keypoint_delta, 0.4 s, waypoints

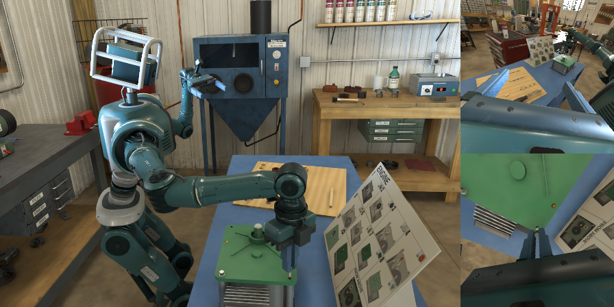R 115 521 626, 1 100 0, 82 -1 58, 9. L -86 292 1454, 57 24 -78, -82 12 -56, 110. Base. Camera 682, -1 37 93, 100 4 0

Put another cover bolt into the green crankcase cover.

R500502501507501504493501493 L500500500 B500500500
